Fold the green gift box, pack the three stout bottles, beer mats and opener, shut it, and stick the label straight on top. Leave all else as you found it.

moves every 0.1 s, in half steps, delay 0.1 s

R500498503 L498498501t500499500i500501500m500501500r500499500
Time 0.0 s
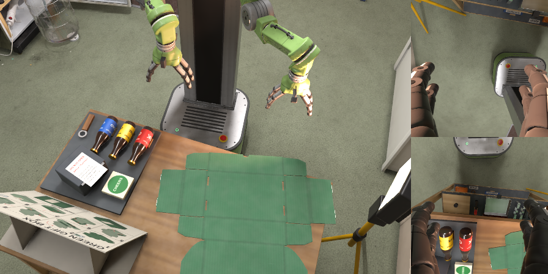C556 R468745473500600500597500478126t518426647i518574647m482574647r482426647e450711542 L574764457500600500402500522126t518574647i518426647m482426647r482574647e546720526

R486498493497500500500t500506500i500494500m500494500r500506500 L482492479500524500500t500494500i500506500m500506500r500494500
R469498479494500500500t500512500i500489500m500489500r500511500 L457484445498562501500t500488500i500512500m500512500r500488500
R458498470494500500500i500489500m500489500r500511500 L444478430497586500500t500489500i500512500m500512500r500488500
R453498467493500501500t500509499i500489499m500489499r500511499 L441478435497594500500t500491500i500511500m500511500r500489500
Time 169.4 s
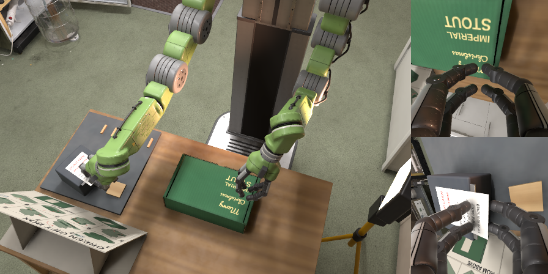C556 R412765389456585530570553452022t518482645i518520645m482516644r482483644e472704440 L529753368465590473590524464004t519510647i518490647m482490647r482511647e583729447

R498492504t500501502i500494502m500500502r500500502
R500490503t500509501i500490501m500497501r500504501
R501490502t500505500i500494500m500495500r500505500
R504492502t500506500i500495500m500495500r500505500
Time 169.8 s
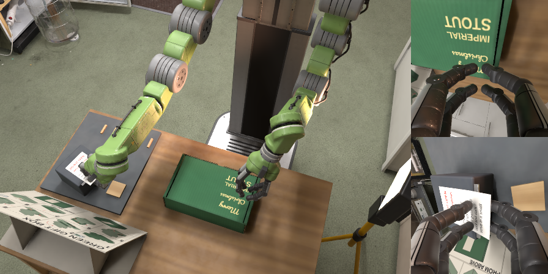C556 R411764389456585530570553452014t518485647i518515647m482516647r482483647e472704440 L529753368465590473590524464004t519510647i518490647m482490647r482511647e583729447

R504492502t500506500i500495500m500495500r500505500
R503494503m500495500r500505500
Rt500505500i500495500m500495500r500505500
Rt500505500i500495500m500495500r500505500
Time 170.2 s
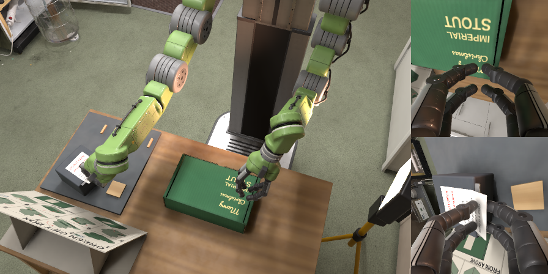C556 R411763389456585530570553452003t518491647i518510647m482511647r482489647e472704440 L530753368465590473590524464004t519510647i518490647m482490647r482511647e583729447

R501498502t500501500i500494500m500495500r500505500
Rt500503499i500497499m500497499r500502499
Rt500509495i500488494m500488494r500511495
Rt500516491i500480489m500480489r500519489
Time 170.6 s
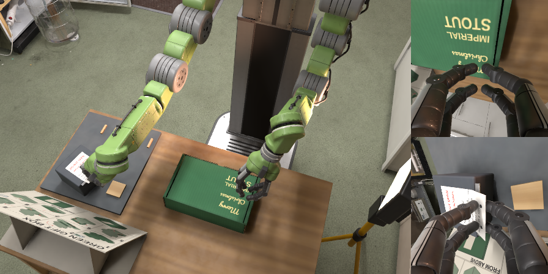C556 R411763389456585530570553452000t518492648i518508648m482508647r482492647e472704440 L530753368465590473590524464004t519510647i518490647m482490647r482511647e583729447

Rt500519489i500476486m500476486r500524486
R501496504t500518490i500478487m500478487r500522487
R497484508496500495500t500517491i500479488m500479488r500522488
R489470512495500491500r500521489
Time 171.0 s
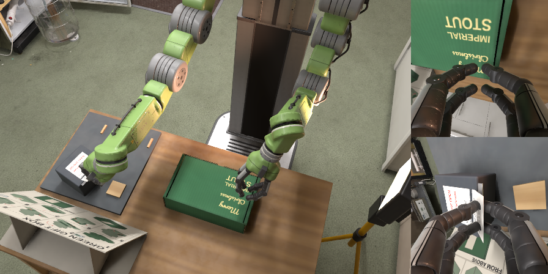C556 R411762389456585530570553452000t518494646i518505645m482505645r482494645e472704440 L529753368465590473590524464004t519510647i518490647m482490647r482511647e583729447

R482460516494500490500i500480489m500480489
R474456522491500489500
R470456526491500489500
R466456527492500488500
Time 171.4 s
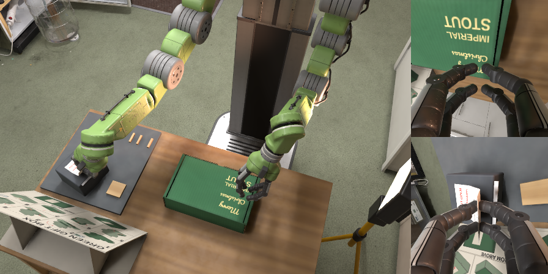C556 R406754393463590524574544449000t518494646i518505645m482505645r482494646e468704444 L530753368465590473590524464004t519510647i518490647m482490647r482511647e583729447

R463452527491500487500
R462448530492502488500
R468436528496502493500
R482430521499496498500t500517491i500481490m500482490r500522488
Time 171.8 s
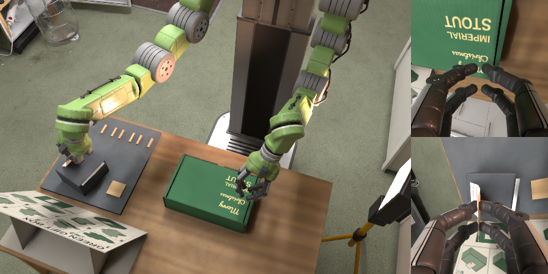C556 R398744398471594519577535447000t518494646i518505645m482505645r482494646e462700447 L529753368465590473590524464004t519510647i518490647m482490647r482511647e583729447

R532454509496480511500
R585486500494462521500
R615502495493452525500
R618504495494450527500
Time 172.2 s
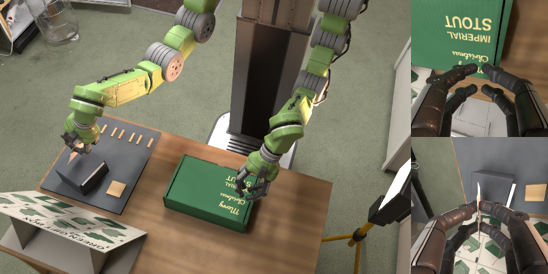C556 R407736399460591508583540461000t518494646i518505645m482505645r482494646e468705453 L529753368465590473590524464004t519510647i518490647m482490647r482511647e583729447

R618508495494450527500
R615508495494448527500
R614508494494448527500
R614510494493450525500
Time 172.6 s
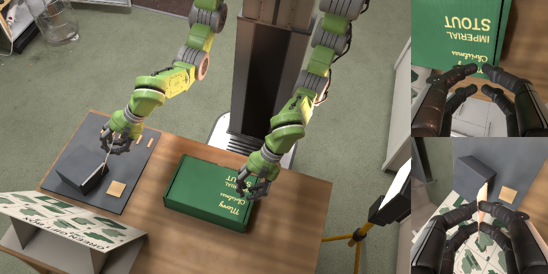C556 R435737397442579481581558494000t518494646i518505645m482505645r482494646e492725473 L530753368465590473590524464004t519510647i518490647m482490647r482511647e583729447

R614510494493450525500
R614510497491448526500
R612508495491448526500
R614508494491448526500
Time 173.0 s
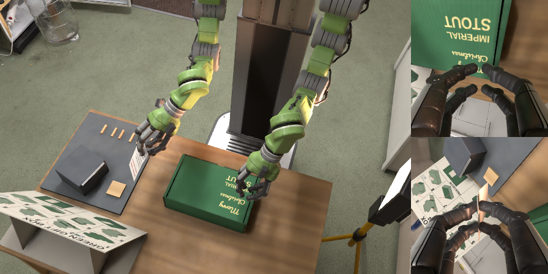C556 R456739395440568458569571516000t518494646i518505645m482505645r482494646e500732487 L530753368465590473590524464004t519510647i518490647m482490647r482511647e583729447

R612508495491448526500
R612510495490446525500
R611510493490446525500
R611508493491446526500
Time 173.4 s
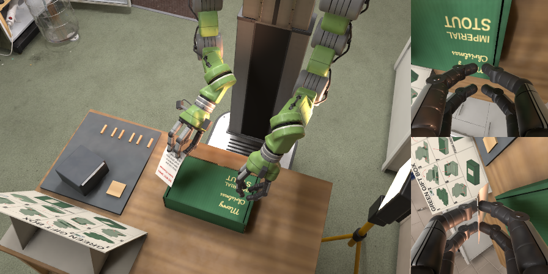C556 R483740393451551430540585534000t518494646i518505645m482505645r482494646e502737508 L530753368465590473590524464004t519510647i518490647m482490647r482511647e583729447

R611508493491446526500
R604508494491450523500
R567504498493468514500m500482491r500522487
R527502500
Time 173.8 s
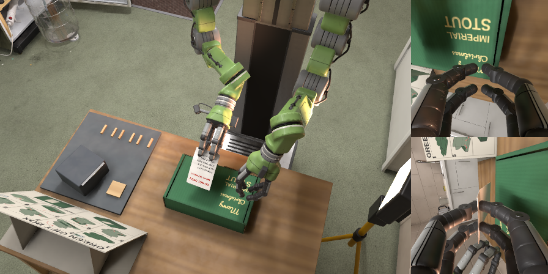C556 R502741392468541415515591539000t518494646i518505645m482505645r482494645e499738514 L530753368465590473590524464004t519510647i518490647m482490647r482511647e583729447

hold
hold
R501500502500498500500
hold
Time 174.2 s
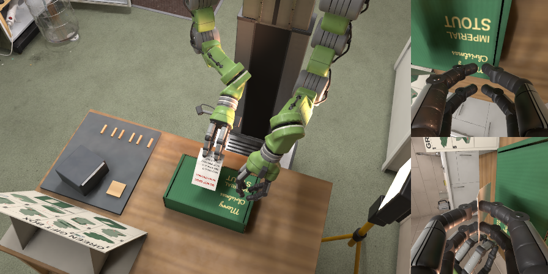C556 R503741391470541414513591538000t518494646i518505645m482505645r482494645e499738515 L530753368465590473590524464004t519510647i518490647m482490647r482511647e583729447

R498512494493500501500
R492538478483502504500
R492554475482502507500 L487500498505500493500
R498552489493500504500 L462504490512500484500
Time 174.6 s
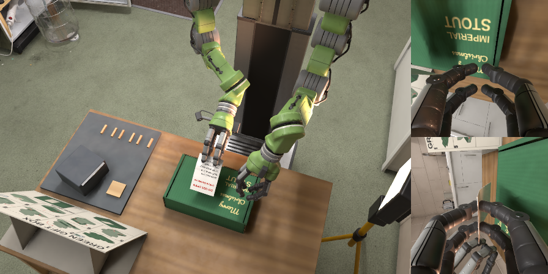C556 R502748388468532411511595530000t518494646i518505645m482505645r482494645e499740516 L529753367467591474591523464004t519510647i518490647m482490647r482511647e582728446

R500544500502498499500 L446506486517500477500
R501538504506500498500 L440504486519500473500
R501530507509500498500 L440502489519500473500
R502520509512500495500 L440502489520502474500
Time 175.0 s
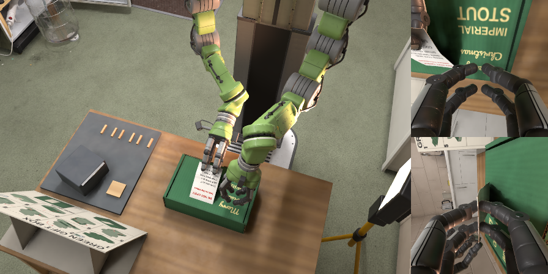C556 R502756387468534412511594533000t518494646i518505645m482505645r482494645e499740516 L518755364482597486593512467004t519510647i518490647m482490647r482511647e572721436

R502516509516500494500 L438504490517502477500
R504514505518500493500 L437508491514500480500
R504514505518500493500t500518490i500482491m500483491r500523486 L429512498509500486500
R502512506516500494500 L419518507
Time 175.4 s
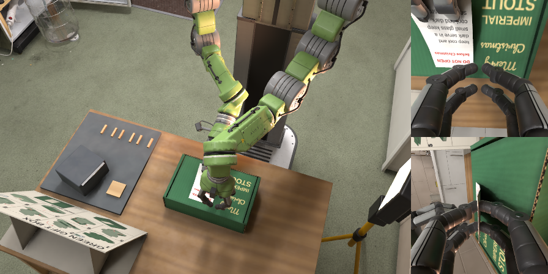C556 R503760389470546416516589543000t518494646i518505645m482505645r482494645e499740515 L505757362499600500594501467004t519510647i518490647m482490647r482511647e556706423

R502510506513500497500 L433516511
L470508508498500501500
L495500504
L504500502
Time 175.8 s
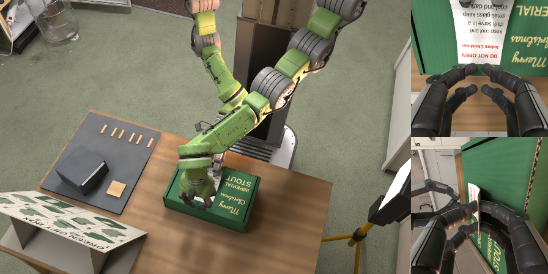C556 R503762390471552420517585549000t518495646i518505645m482505645r482494645e500740513 L494759364501600500594499467004t519510647i518490647m482490647r482511647e546699420

L503500500
hold
hold
hold
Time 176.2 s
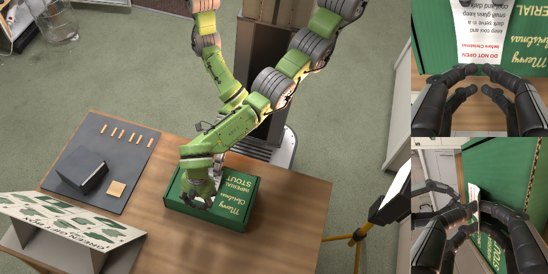C556 R503762389471552420517585549000t518495646i518505645m482505645r482494645e500740513 L494760363500600500594500467004t519510647i518490647m482490647r482511647e546699420

R500500500
hold
hold
hold
L510510533512502495500t500494500i500505500m500505500r500495500
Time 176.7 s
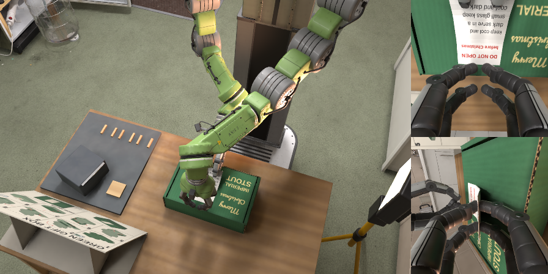C556 R503762389471552420517585549000t518495646i518505645m482505645r482494645e500740513 L494759363500600500594500467004t519510647i518490647m482490647r482511647e546699420

L518524561522502492500
L515530551519500494500i500505500m500505500r500495500
R501498502 L508530525509500498500t500497499i500504499m500503499r500497499
L506532510t500495497i500507497m500506497r500494497
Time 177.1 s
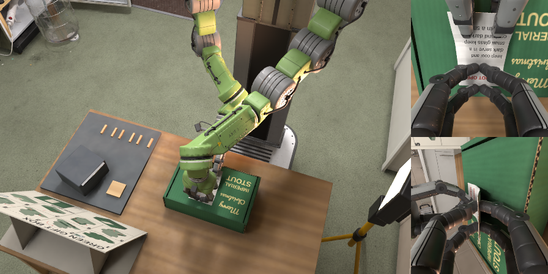C556 R503762389471552420517585549000t518495646i518505645m482505645r482494645e500740513 L496764372504599511594500466000t519506647i518492647m482493647r482507647e547700421

L508540509t500492496i500511495m500510496r500490496
R500500500 L508540509t500486493i500519490m500518492r500482492
L508538509t500482491i500525486m500524488r500476488
hold
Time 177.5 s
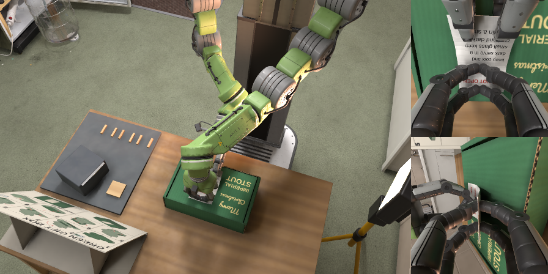C556 R503762389471552420517585549000t518495646i518505645m482505645r482494645e500740513 L496765372503600509594501466000t519504646i518494646m482495645r482506645e547701422

Lt500483491m500523488
hold
hold
R500492500t500509496i500490496m500491497r500512494
R501490502t500499500i500499500m500499500r500501500
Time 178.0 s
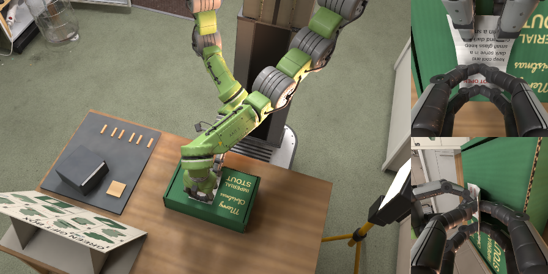C556 R503762389471552420517585550000t518495646i518505645m482505645r482494645e500740513 L496765372503600509594501466000t519504646i518494646m482496645r482506645e547701422

R501490502i500501500m500501500r500499500
Rt500498500i500501499m500501499r500498500
Rt500498500i500501499m500501499r500498500
Rt500497500i500500498m500502499r500497499
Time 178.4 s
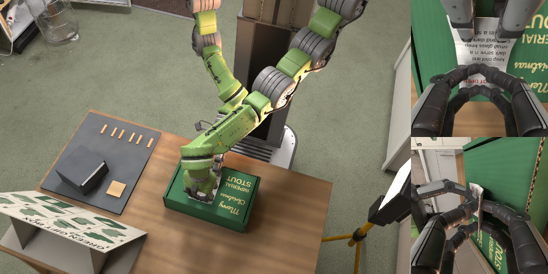C556 R503761389471552420517585549000t518494646i518509647m482508646r482493646e500740513 L496765372503600509594501466000t519504646i518494646m482496645r482506645e547701422

R500500500502500499500t500491500i500507498m500509500r500491500
Rt500487501i500513499m500513501r500487501
Rt500488500i500513498
R499500498500500500500t500493500i500511499
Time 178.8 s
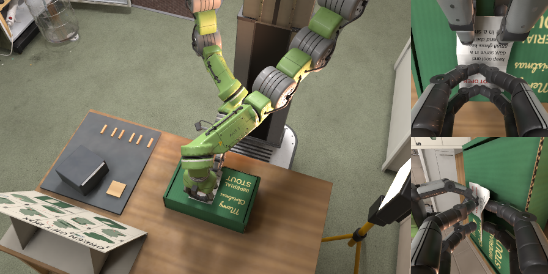C556 R503761389472553420518585550021t518483647i518520647m482517646r482483646e500740513 L496765373502600509594501466000t519504646i518494646m482496644r482506644e547702422

hold
R500500503
R501500507m500501500r500499500
R502500511i500502500
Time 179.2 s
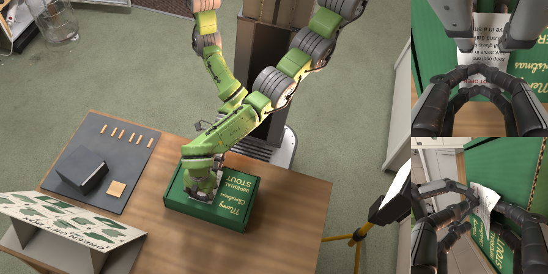C556 R503760389472552419517585549031t518478646i518525646m482521646r482479647e500740513 L496765373502600508594501466000t519504646i518494646m482496644r482506644e547702422

R505500514i500501499
R506500519i500500499
R506500516i500499500
R504500510i500499501 Li500525486
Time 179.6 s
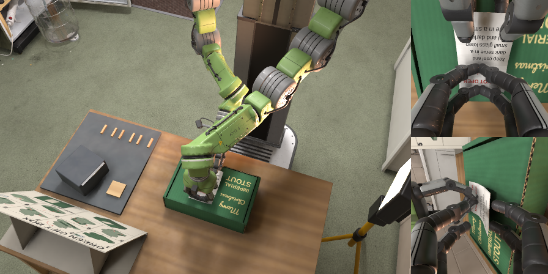C556 R504760392472552420517585549031t518478646i518525645m482522646r482478647e499739515 L496765373502600508594501466000t519504646i518494646m482496644r482505644e547702422

R504500510i500499501
R504500510
R504496517i500498500
R505492524
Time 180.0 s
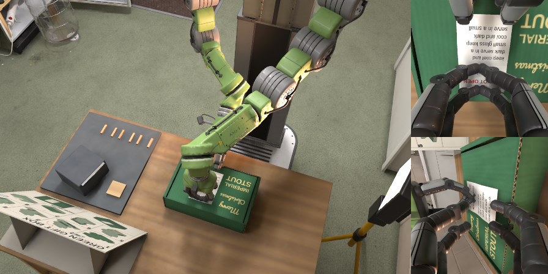C556 R505760395472553420518585550029t518478646i518523646m482522646r482478647e498739517 L496765373502600508594501466000t519504646i518494646m482496644r482505644e547702422

R507490529 Lt500486493i500521489m500518492r500481492
R505492527 Lt500494496i500511495m500508497r500491497
R502496514 Lt500498498i500504498m500502500r500498500
R501500502 Lt500499498m500501500
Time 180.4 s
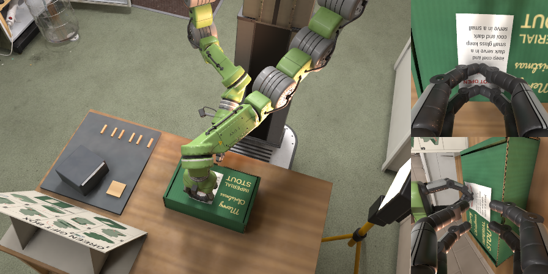C556 R506758402472553420518585549028t518478646i518522646m482522646r482478647e496738522 L496765373502600508594501466000t519504646i518494646m482496644r482505644e547702422

Li500503499m500501501r500499501
Li500504498m500500501
Lt500497499r500500502
Lm500499501
R499502496 Li500503499m500499502r500501502
R498504494 Lm500499502
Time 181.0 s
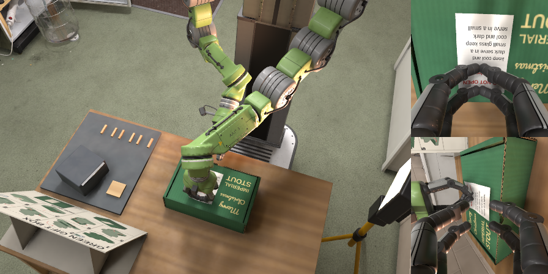C556 R506758402472553420518585550028t518478646i518522646m482522646r482478647e495738522 L496766373502600509594501466000t519506646i518493646m482495642r482505642e547702422

Lt500496498i500506497m500502501r500499501
Lt500489495i500515493m500511497r500489497
Lt500483491i500523487m500520492r500481492
Lt500483491i500524487m500520491r500480491
R487494503500506500500t500499500i500501500m500501500r500499500 L509522508502500499500m500521491r500479491
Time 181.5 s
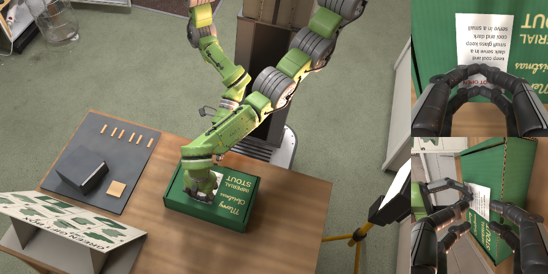C556 R506758402472553420518585550028t518478646i518522646m482522646r482478647e495738522 L496766373502600509594501466000t519504645i518494646m482495642r482506642e547702422

R453474517500520500500 L509498508490500501500
R423460527500532500500t500495500i500504500m500505500r500495500 L509482513484500503500t500483492r500479491e524540537
R409464529500534500500t500490500i500510500m500510500r500490500 L510482523490500504500m500522489r500478489
R402472524500530500500t500485500i500515500m500515500r500485500 L514496528
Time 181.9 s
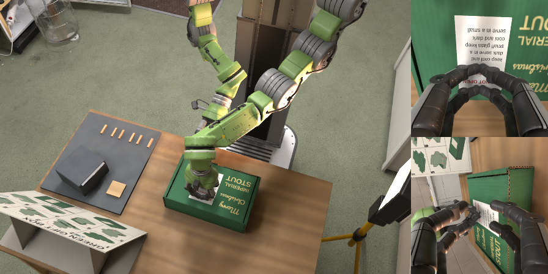C556 R494752405460553425526585546033t518475646i518524646m482524646r482476647e496737524 L496764374500600500594500466000t519504646i518494646m482495645r482505645e551708427

R398480520501528502500 L510522521t500485492i500522488m500520490r500480490
R395484517500528503500 L504534507t500493496i500512495m500510496r500490496
R393486514498526501500 L501522502t500499499i500504499m500502500r500498500
R409488511500522500500 L504512502t500494496i500510495m500509496r500491496
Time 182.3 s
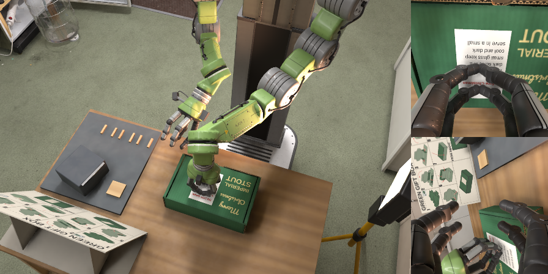C556 R468748410445553436535585539060t518462646i518538646m482537646r482463647e502736524 L498766377500600500594500466000t519505646i518494646m482495645r482506645e553711430

R451494505501514502500 L505494506t500487493i500519490m500518491r500482491
R487498501 L507482515t500483491i500524486m500523487r500478487
L513482531r500477487
L517498541i500524487
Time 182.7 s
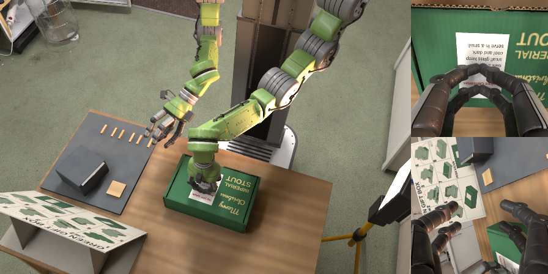C556 R461747410441553440537585538060t518462646i518538646m482538646r482462647e503736522 L498764379500600500594500466000t519504646i518494646m482495645r482505645e553711431

L512522529t500484492
L506532510500500500500r500477488
L503524503t500483492m500523488
L504510502
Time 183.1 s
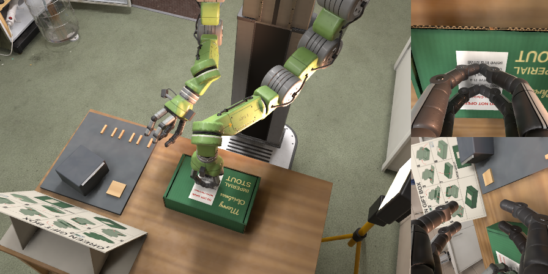C556 R462747411440553439537585538060t518462646i518538646m482538646r482462647e503736522 L500766384499600499594500466000t519504646i518494646m482495645r482505645e556714436

R499502498 L504492505
L506480510
L507480520t500483491i500525486m500523487
L511498525
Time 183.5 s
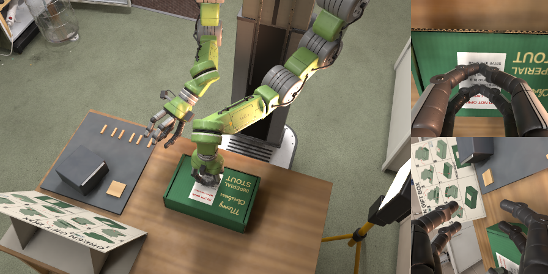C556 R461747410440553440537585538060t518462646i518538646m482538646r482462647e503737522 L501764385500600500594500466000t519504646i518494646m482495646r482505646e557714436

L509524519
L504532507
L501522502
hold
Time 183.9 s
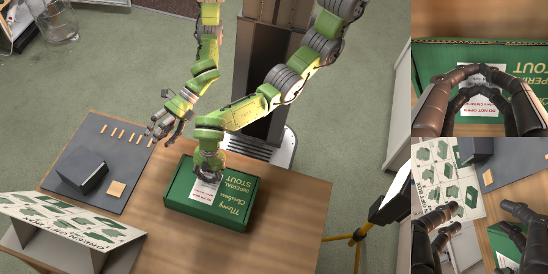C556 R462747411440553439537585538060t518462646i518538646m482538646r482462647e503736522 L502766388499600499594500466000t519504646i518494646m482495646r482505646e559716439

hold
L503482500500500500500t500485492i500523488m500521489r500479489
L508446501498500501500t500491495i500516492m500514493r500486493
L534428494494500511500t500505499i500500498m500498499r500501499
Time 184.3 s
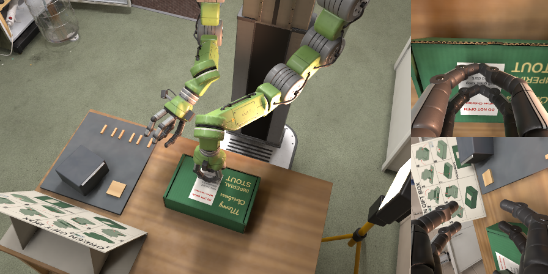C556 R461747410440553440537585538060t518462646i518538646m482538646r482462647e503737522 L502761388499600499594500466000t519504646i518494646m482495646r482506646e559714439

L566436490492500518500t500516500i500487500m500485501r500514501e558512521
L583442486493500522500t500520501i500481501m500480501r500519501e567520522
L586446483493500522500t500522501i500477501m500477501r500523501e563516517
L587460478495500515500t500520500i500478500m500479500r500522500
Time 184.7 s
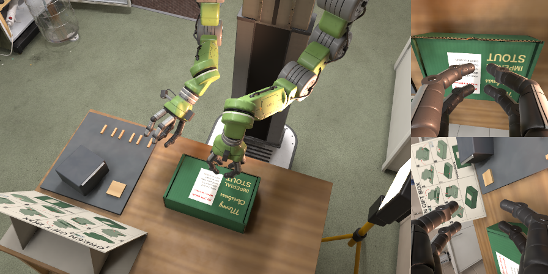C556 R462747411441553439537585538060t518462646i518538646m482538646r482462647e503737522 L517748385484598492593513466029t519524647i518478647m482478647r482522647e573718444

L587474472495500510500t500514500i500484500m500484500r500516500
L590480469497500508500
L591478471498500507500
L590478472497500505500
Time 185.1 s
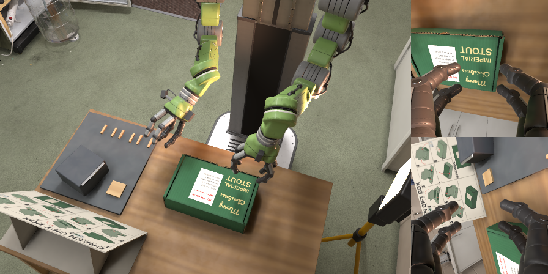C556 R461747410441553440537585538060t518462646i518538646m482538646r482462647e503737522 L534744380477597490592518465058t519537647i518463647m482463647r482537647e580719446

L585482473497500505500
L553490485498500504500
hold
L500498500
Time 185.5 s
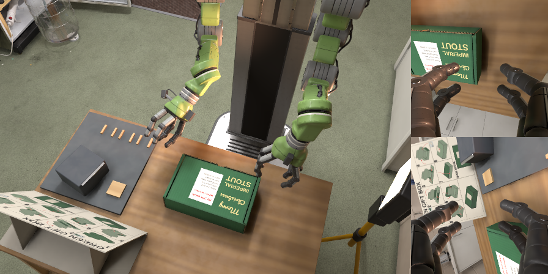C556 R462747411440553440537585538060t518462646i518538646m482538646r482462647e503737522 L548741375473595488591521464059t519537647i518463647m482462647r482537647e587718447

L498498501
hold
hold
hold
